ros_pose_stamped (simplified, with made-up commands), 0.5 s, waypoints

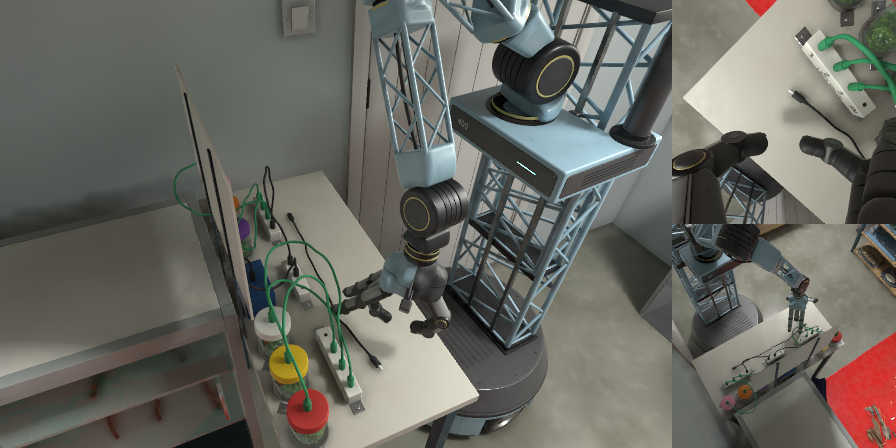R 538 252 932, 14 4 -99, 65 -76 6, 36, tips 0 -31 158, 30 123 158, 0 29 160, -30 119 162. Camera 910 665 1678, -36 -65 -67, -88 47 1
pose: {position: {x: 0.5381, y: 0.2516, z: 0.9321}, orientation: {x: 0.935, y: 0.346, z: 0.072, w: 0.004}}
gripper: {position: 0.0365}
thumb: {thumb_x: 0.0000, thumb_y: -0.0312, thumb_z: 0.1578}
index: {index_x: 0.0303, index_y: 0.1234, index_z: 0.1581}
middle: {middle_x: 0.0000, middle_y: 0.0286, middle_z: 0.1600}
ring: {ring_x: -0.0303, ring_y: 0.1189, ring_z: 0.1620}

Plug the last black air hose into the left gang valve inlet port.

pose: {position: {x: 0.5651, y: 0.2520, z: 0.9260}, orientation: {x: 0.997, y: 0.065, z: 0.043, w: 0.025}}
gripper: {position: 0.0362}
thumb: {thumb_x: 0.0000, thumb_y: -0.0310, thumb_z: 0.1583}
index: {index_x: 0.0303, index_y: 0.1264, index_z: 0.1551}
middle: {middle_x: 0.0000, middle_y: 0.0284, middle_z: 0.1601}
ring: {ring_x: -0.0303, ring_y: 0.1244, ring_z: 0.1564}
